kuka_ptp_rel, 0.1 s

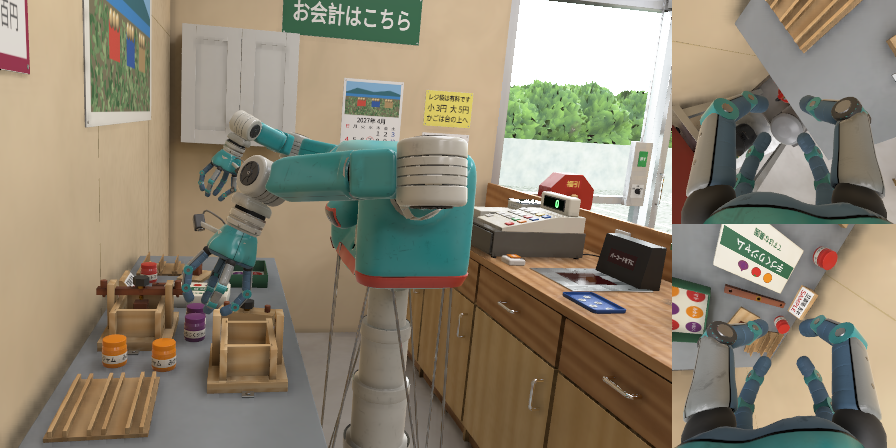R joints 56 80 -35 125 78 -93 75, 444 -350 1098, 41 -7 -91, 85 -32 41, 45, tips 0 -29 124, 29 0 123, 0 29 123, -29 0 123. L joints 61 95 -61 129 -107 72 -30, 421 407 1029, 39 13 -91, 11 -99 -10, 44, tips 0 29 123, 29 0 123, 0 -29 123, -29 0 123. Torso joints 482. Base. Camera 389 1289 1332, -18 -97 -19, -98 17 6

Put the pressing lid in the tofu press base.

R: PTP_REL {A1 -2.61, A2 1.00, A3 -0.66, A4 -1.48, A5 -1.88, A6 2.46, A7 -2.42}
R: GRIP(44.7)
L: GRIP(44.7)
